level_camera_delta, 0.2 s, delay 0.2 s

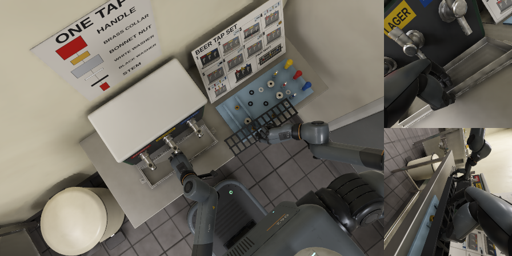R 297 1232 235, -38 77 51, -87 -10 -48, 34, tips 16 11 124, 26 79 125, 6 45 63, -14 43 56. L -34 1282 106, -1 100 9, 58 8 -81, 19, tips 17 -30 122, 25 -63 123, 6 -69 124, -14 -64 121. Base. Camera 2107, 0 98 19, 100 0 0

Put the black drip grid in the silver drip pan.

R500500500500500500485t505533493i497469491m500500500r500500500 L500485502510500508489t501491499i500504500m500501500r500502500 B500500500
